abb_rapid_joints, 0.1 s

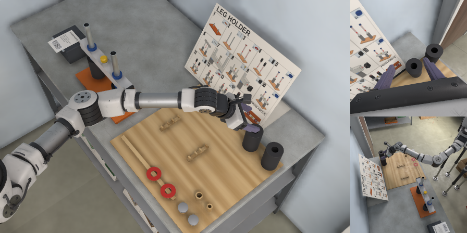R joints -23 80 78 73 119 54 -22, 988 -218 952, 64 -38 -67, -51 -86 0, 73. Torso joints 627. Camera 324 -583 2039, 37 41 -83, 74 -67 0
MoveAbsJ [-23.1,80.4,77.6,73.2,118.9,53.5,-21.8], vmax, fine, tool0;
g_MoveTo 73.0;
Set_torso [626.9];

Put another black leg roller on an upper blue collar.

MoveAbsJ [-19.6,79.5,78.5,69.1,121.4,51.7,-23.5], vmax, fine, tool0;
